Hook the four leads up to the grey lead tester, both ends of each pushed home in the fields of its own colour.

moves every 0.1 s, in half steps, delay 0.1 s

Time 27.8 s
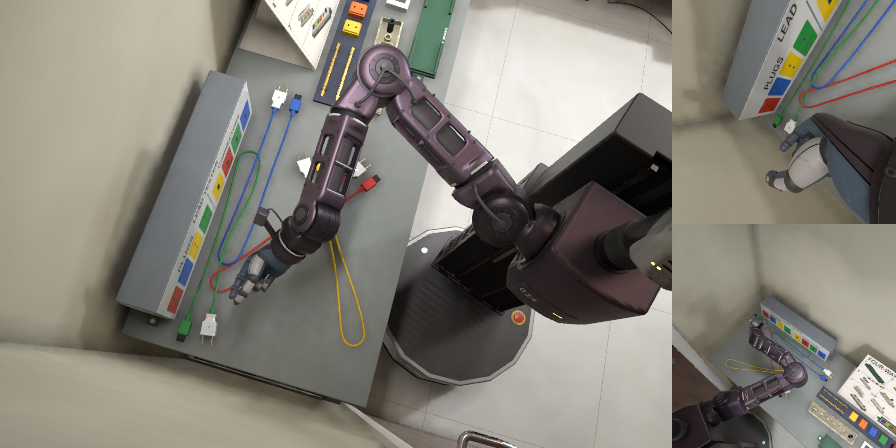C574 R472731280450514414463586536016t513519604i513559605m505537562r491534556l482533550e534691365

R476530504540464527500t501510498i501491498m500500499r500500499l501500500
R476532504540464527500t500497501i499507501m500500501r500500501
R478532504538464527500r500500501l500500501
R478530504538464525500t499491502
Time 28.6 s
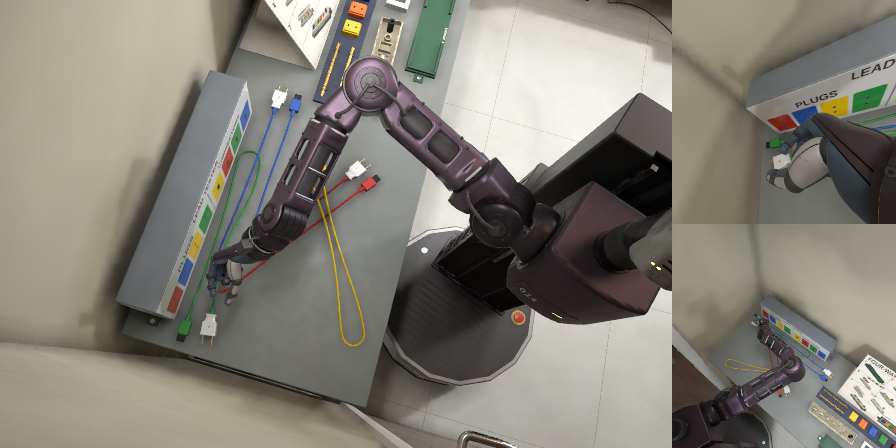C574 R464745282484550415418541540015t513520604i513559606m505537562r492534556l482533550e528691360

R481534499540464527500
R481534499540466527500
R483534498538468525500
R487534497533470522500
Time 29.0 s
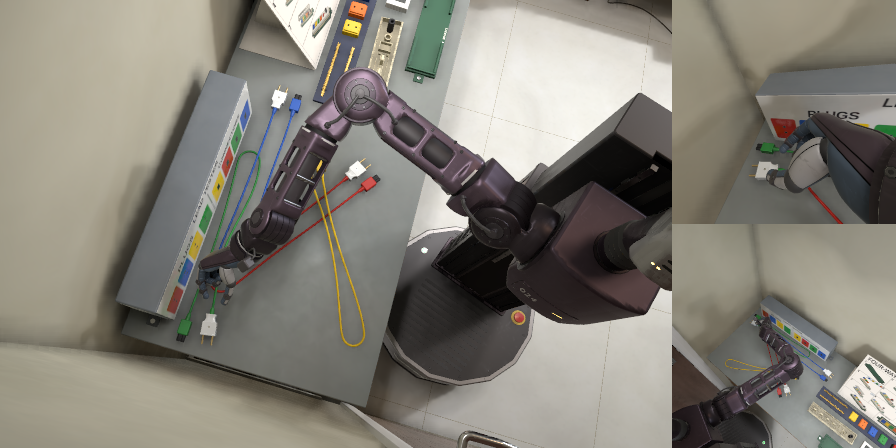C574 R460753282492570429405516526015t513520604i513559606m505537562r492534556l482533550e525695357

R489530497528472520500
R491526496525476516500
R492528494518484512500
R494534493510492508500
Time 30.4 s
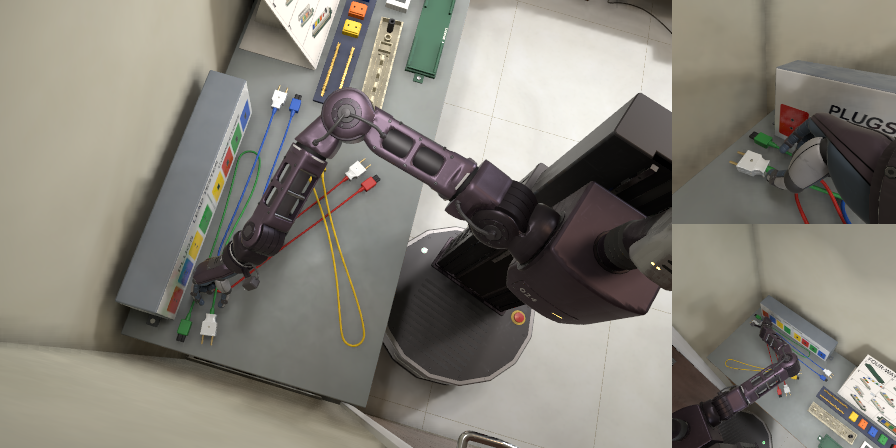C574 R457765279493581442401500511015t513520604i513559606m505537562r492534556l482533550e521708352

R497532474
R499524482
R501516487500502500500
hold
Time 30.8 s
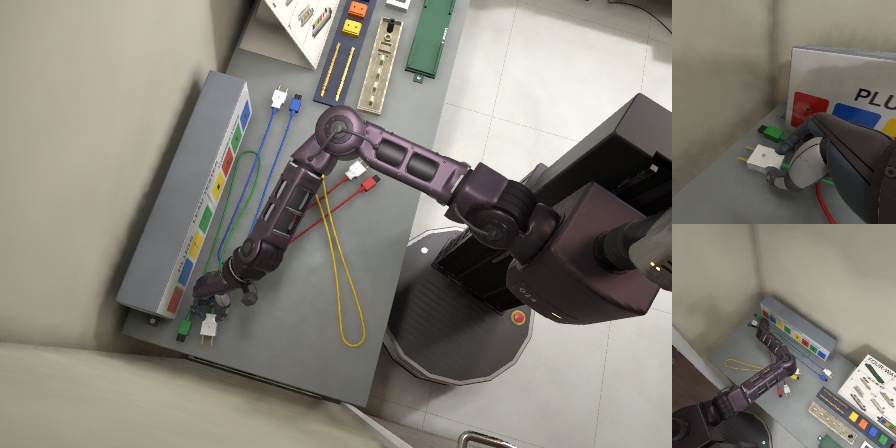C574 R456771275493581442401500513015t513520604i513559606m505537562r492534556l482533550e520714349

hold
hold
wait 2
Rt500505500i500494500
hold
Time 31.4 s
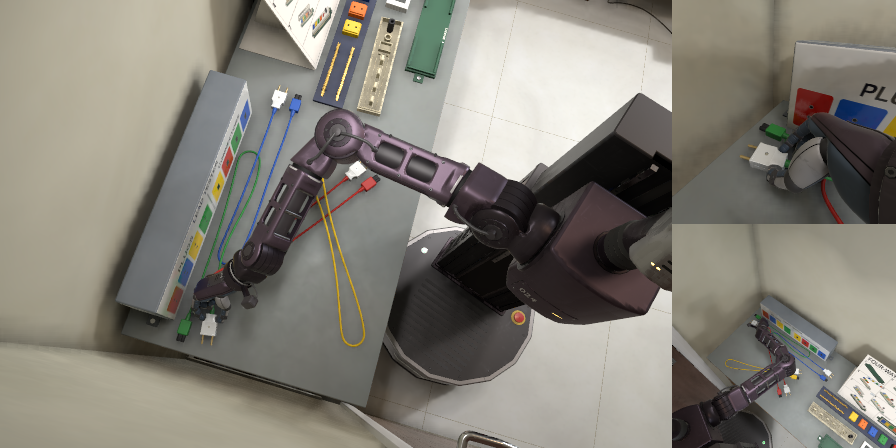C574 R456772274492581442401500513014t513521604i513558606m505537562r492534556l482533550e520715349

Rt500505500i501494500
Rt500504500i501493500
Rt500505499i501493498
Rt501514495i502484494m500500497r500500498l501500498
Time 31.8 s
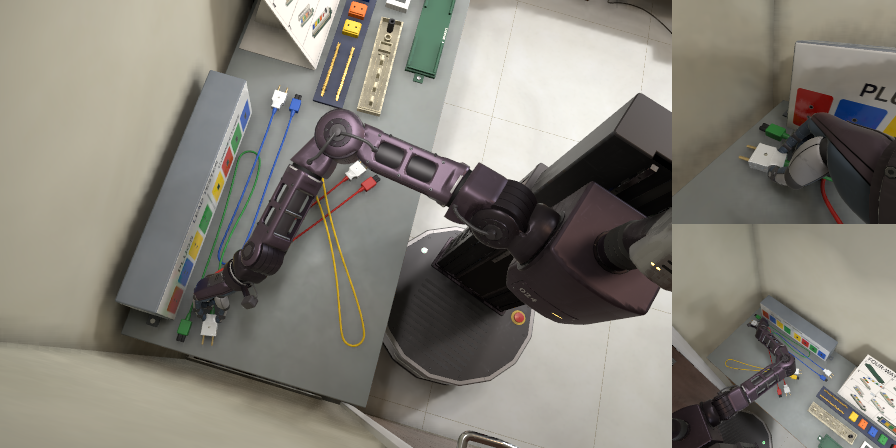C574 R456772274492581442401500513008t513524605i513552606m505537562r492534556l482533550e520715349

R501500498t502518494i503483493
Rt502519494i503483494r500500497
R510492497m500500497l501500498
R525480493r500500498
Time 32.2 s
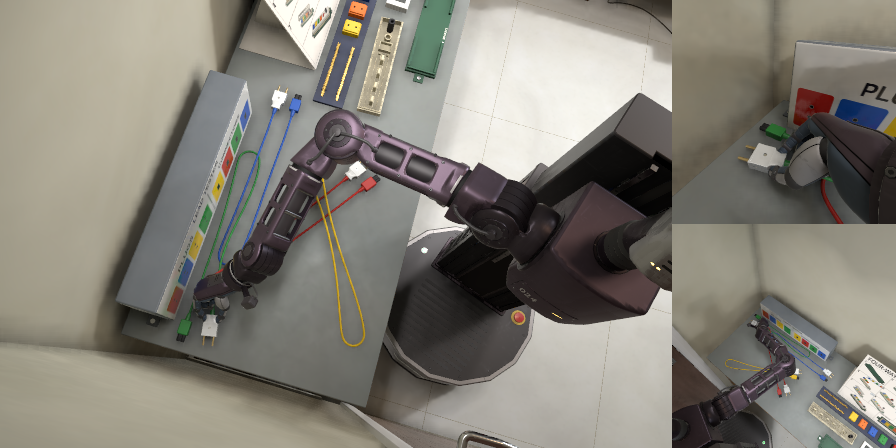C574 R456772274492581442401500513006t513525604i513551606m505537559r492533553l482533548e520715349

R544468493497504497500i503483493m500500497r500500498l500500498
R559460497489510490500
R566460507481518482500m500500497r500500498l500500498
R565464518473526476500
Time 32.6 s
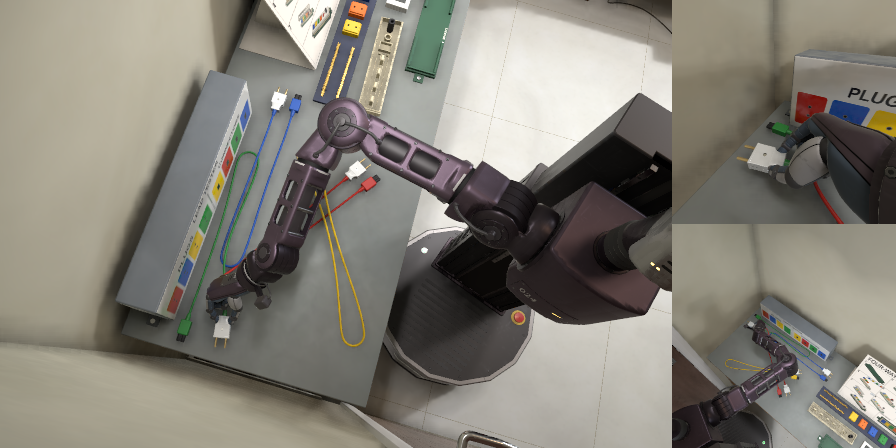C574 R466765274493577437402507519006t513526604i515551606m505537556r492533551l482533546e522705353

R560470525468530473500t503521492i502479491m500500498r500500498l500501498
R553476529466532474500t504525490i503476489m500500498r500501498
R547480531466534472500t504528487i503473486m500501498
R544484534466534472500t505531485i504470483l500501499
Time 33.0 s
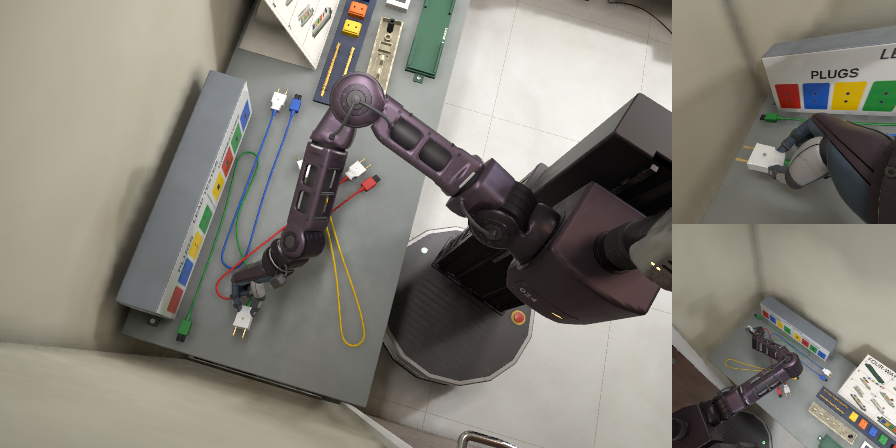C574 R477759279490563423412530536005t513526604i514551605m506537553r492534549l482534544e526693357

R540488535466534474500t505527487i505473486r500501499
R538490535467534476500t504520492i503480491m500500499l500501499
R534492536467534476500t503516494i502483493r500501499
R531494539466534474500e539496537
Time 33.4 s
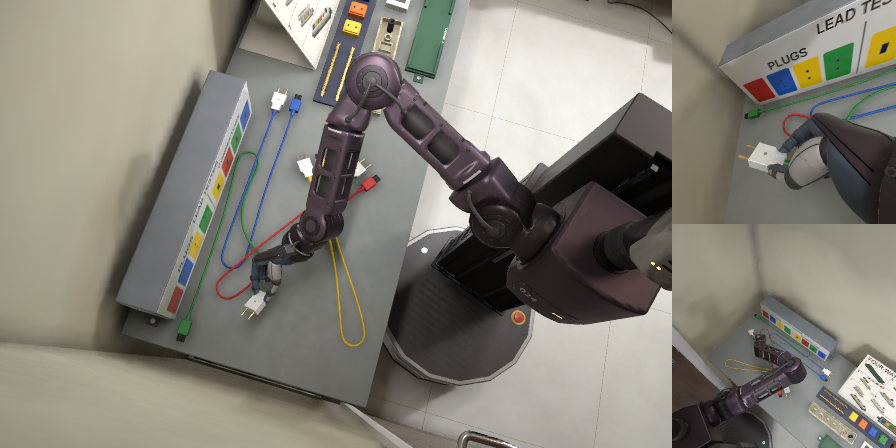C574 R484756286480545413429554545006t514526604i513551605m506538552r492535548l482535543e533687363

R527496540467534476500r499501499e542512543
R523498539467534476500e545524544
R520500538467536478500e544530542
R517502539467536478500e549534543
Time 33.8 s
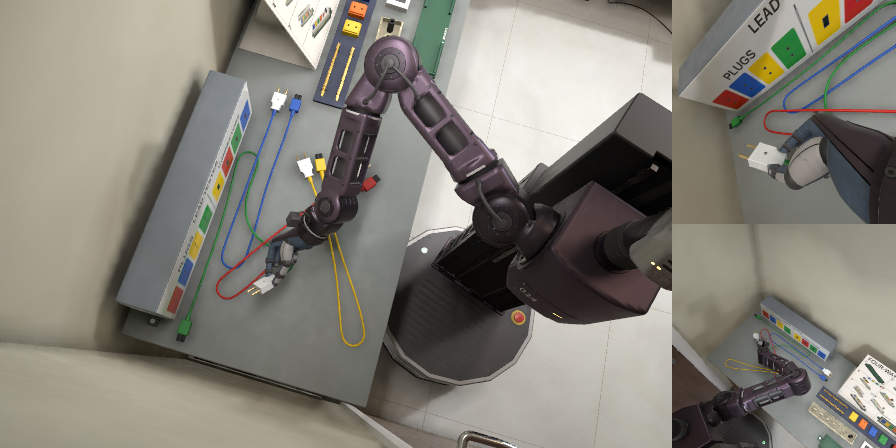C574 R488755294465529411451575544006t514526604i513551605m506538552r491536547l482535543e542691372

R512504538465534478500e550540541
R508506539465534478500e554546540
R504506538465536478500e553548536
R498508538465536478500e546546527
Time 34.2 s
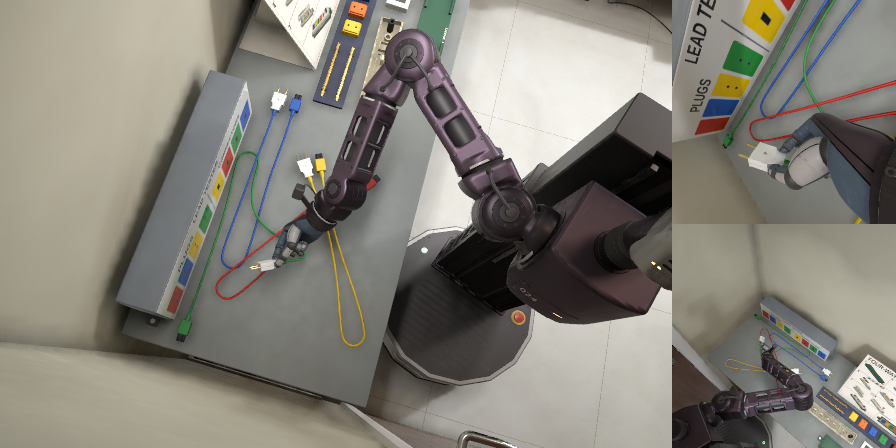C574 R490756302447514417473590533006t514526604i513551605m506538552r491536547l482535543e553700380

R489510538466534480500e536536517
R481514538466534480500
R473516538466534480500
R462518537466532482500t501518493i504481492m500500501r500501500
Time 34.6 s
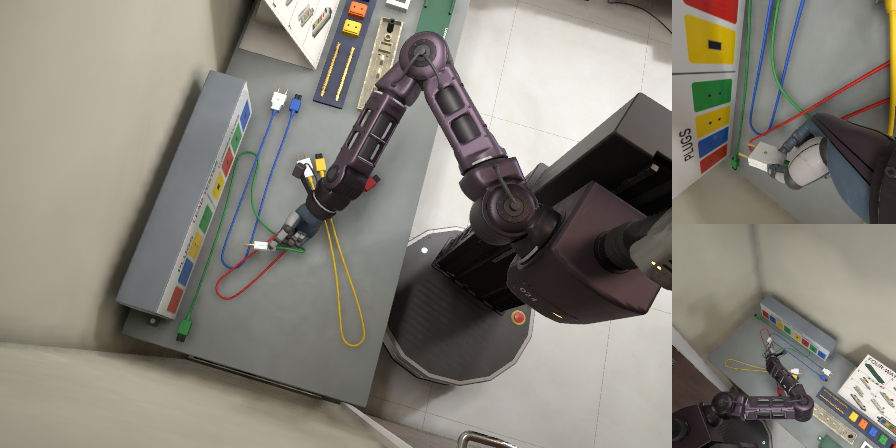C574 R486758311429504430492599513006t515526604i513551605m506538552r491536547l482535543e559707383

R453520535474526486500t501522492i505477490
R446520531483516492500t501525489i505474487
R448518522493508498500t503529487i503471484
R455516516t504532484i507469482
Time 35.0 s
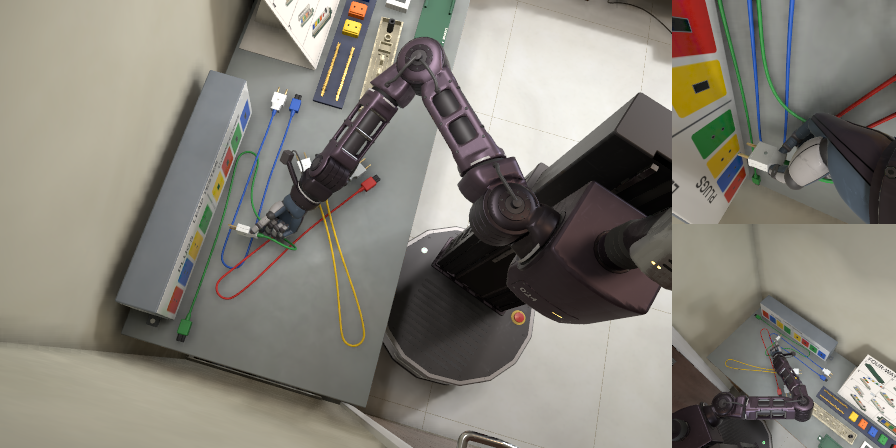C574 R475762318421500439500600500006t514526604i513551605m506538553r491536547l482535543e556709382

R467510509t504535482i508466480
R483504505t503528487i506472485m500500499
R494500500t502523491i505476489
Rt500516495i503483494r500500499
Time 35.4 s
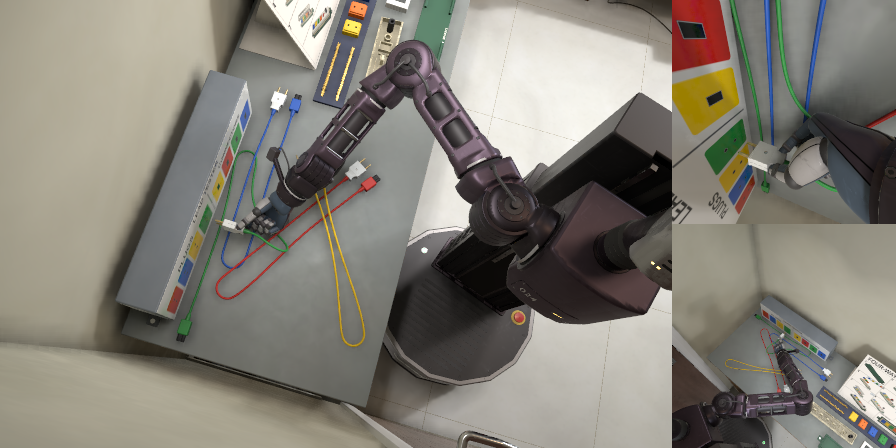C574 R470763319421500439500600500005t514526604i513551605m506538552r491536547l482535543e552708380

hold
hold
Rt501517494m500500501
hold
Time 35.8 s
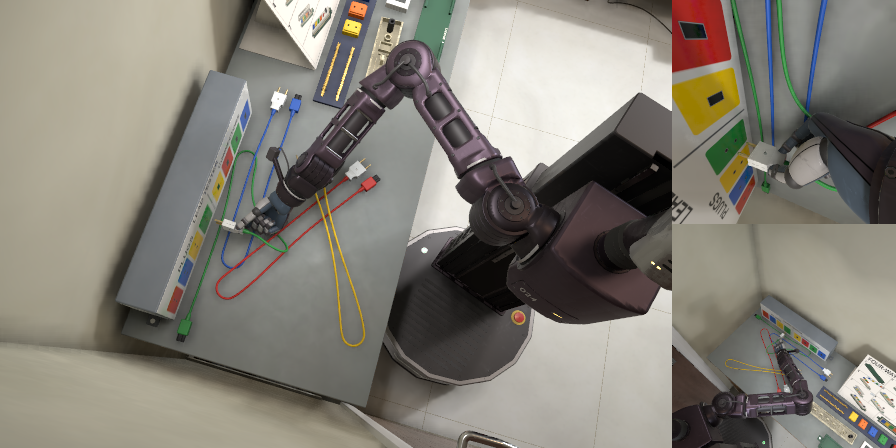C574 R470763319421500439499600500006t514526604i513551606m506538552r491536546l482535542e552708380

hold
hold
R501500496
hold
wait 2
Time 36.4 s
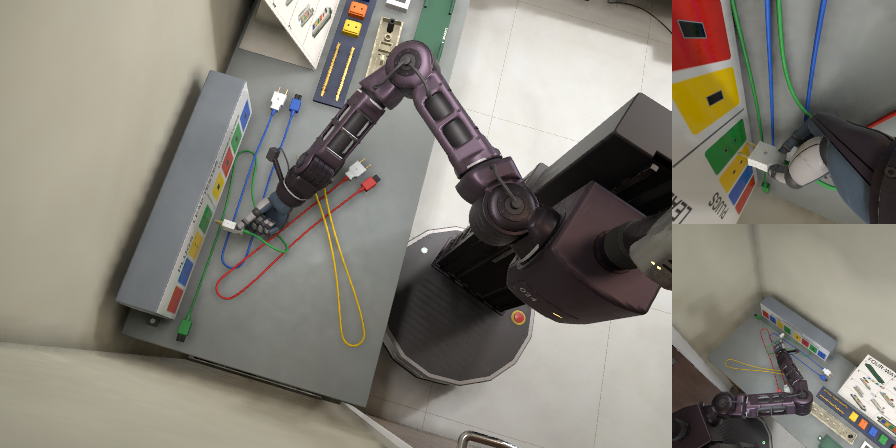C574 R470763319421500439499600500006t514526604i513551606m506538553r491536546l482535542e552709380

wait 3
R489496505505492497500
R479494508509486496500
R478498504507488496500
R484500500t501521492i504479490
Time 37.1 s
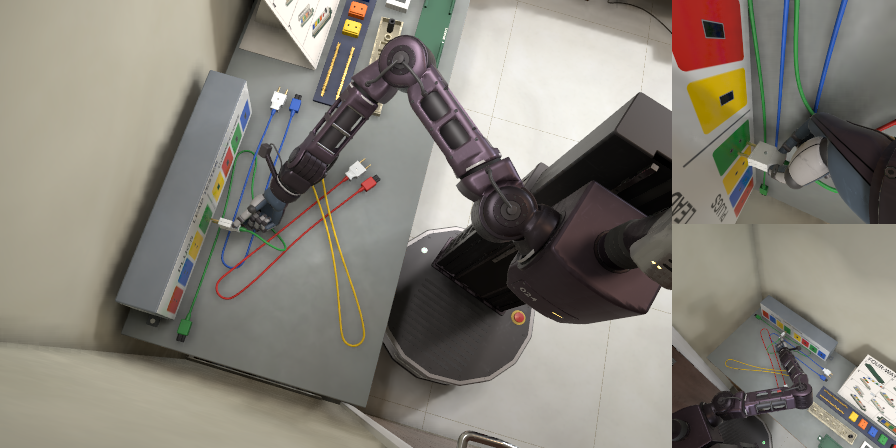C574 R467763320425504434502600504006t514526604i513551606m506538553r491536546l482535542e546698376

R488498503t501519493i504480492
R490498503t500517494i503483493
R490498501
R490500501
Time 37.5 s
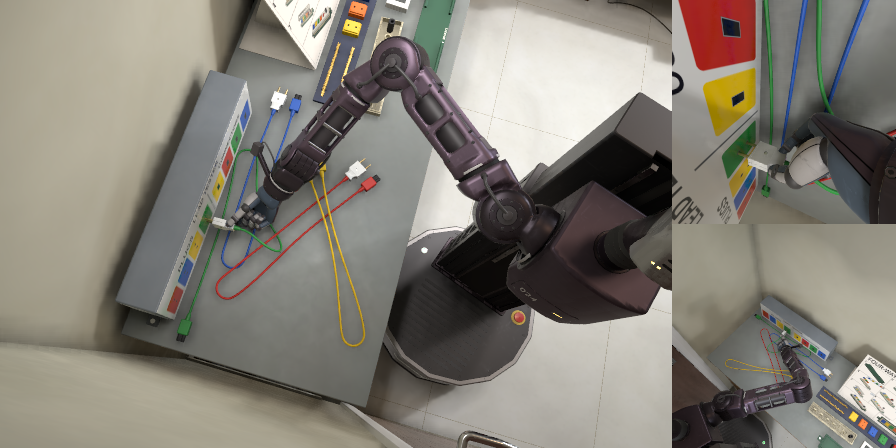C574 R465763321425504434502600504006t514526604i513551605m506538553r491536546l482535542e543696374

hold
hold
Rt502520493i504479491
Rt502524490i505475488
R499500498502500499500t503527488i506472486
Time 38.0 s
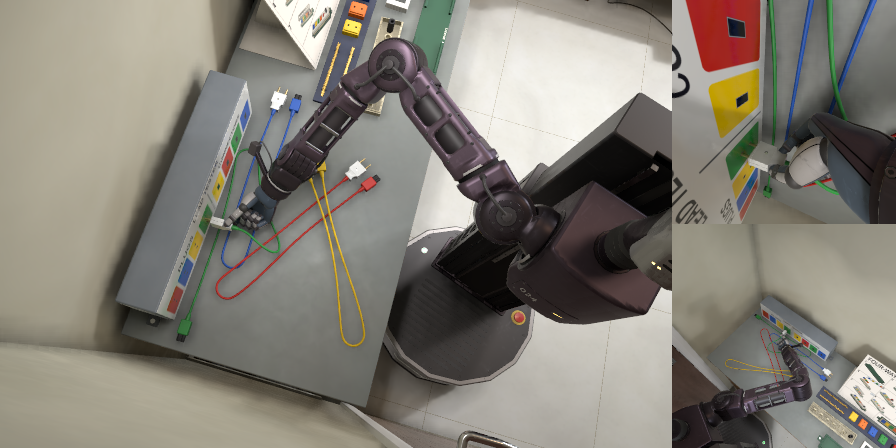C574 R464763321425504434502600504006t513526604i513551605m506538553r491536546l482535542e543696374

Rt503530485i506469483
Rt504533483i507467480
Rt504534482i508465479
R496498501t504531484i507467481
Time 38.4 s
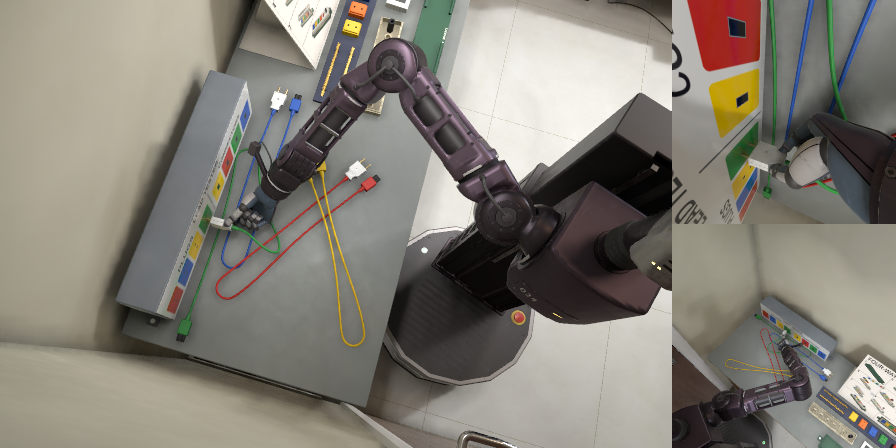C574 R464763321425505434502600505005t513527604i513551605m506538553r491536546l482535542e542695374

R487498506501500502500t503529486i506469483
R479498508t503528487i506470484
R475498507t503526488i506471485
R477498506i506472486
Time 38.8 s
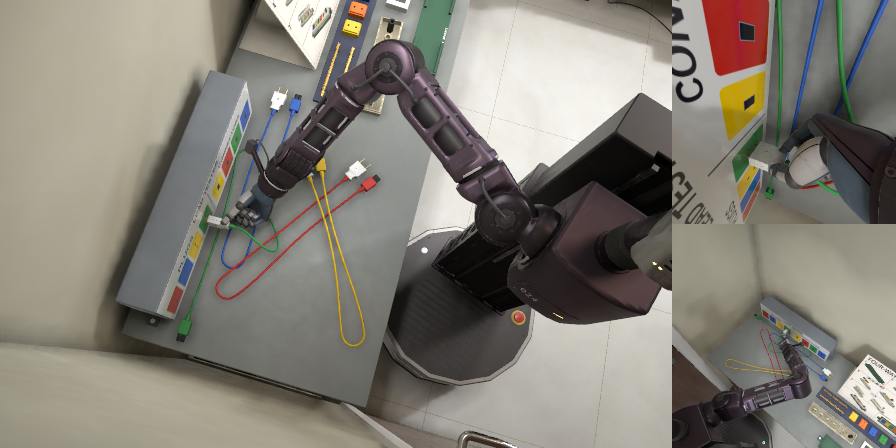C574 R462763322425504434502600505005t512527604i513552606m506538553r491536546l482535542e540693371

R475496509t504525489
R473496509t504525489i506472486
R473496507
R477496508
